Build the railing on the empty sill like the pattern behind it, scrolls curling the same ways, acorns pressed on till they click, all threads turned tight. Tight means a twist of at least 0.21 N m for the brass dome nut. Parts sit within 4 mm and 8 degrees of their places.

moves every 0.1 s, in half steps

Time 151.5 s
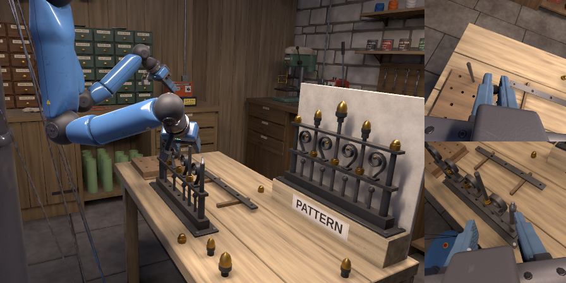C515 R485571493516564575598500480054e401552471 L459541637557570543561500421011e371549578

L536456383501532498500
L543458382500534500500
L549460383500536500500
L551462384501538498500
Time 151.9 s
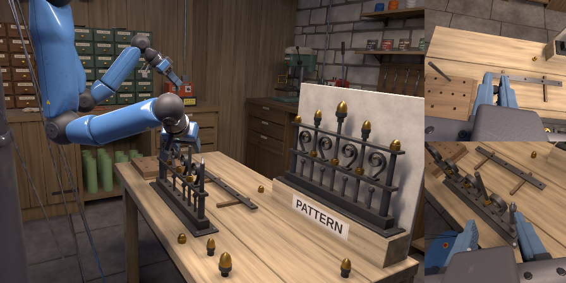C515 R485571493516564575598500480054e401552471 L468532611566570528540500408011e376548575

L551464384501540498500
L552466383500538500500
L548470381499536502500
L540476379499534502500
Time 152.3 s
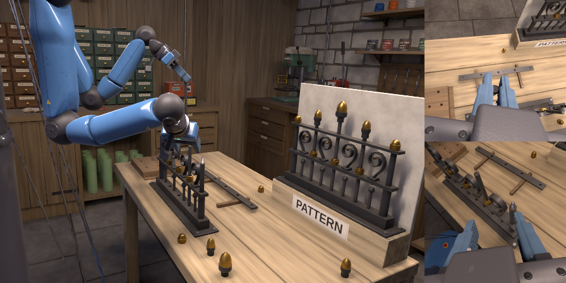C515 R485571493516564575598500480054e401552471 L479526586571570509513500401011e386545572

L531482376500532500500
L510494376500524500500
L484508382499512502500
L465522397
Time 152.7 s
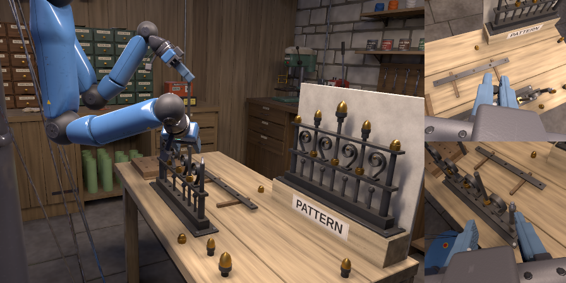C515 R485571493516564575598500480054e401552471 L482525560570571497496500400011e389544564

L457534420
R497498501 L466540450
L482542479
L495532497
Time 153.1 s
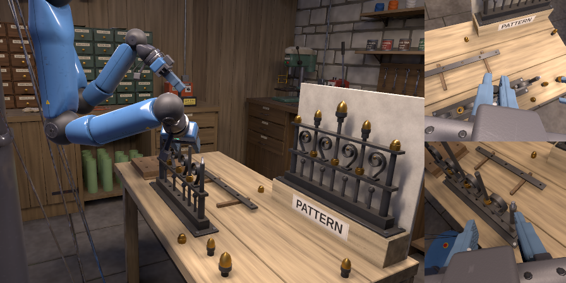C515 R485571493516564575598500480054e401552471 L476532547570571497496500400011e379548561

L501516503
L502502501
hold
hold
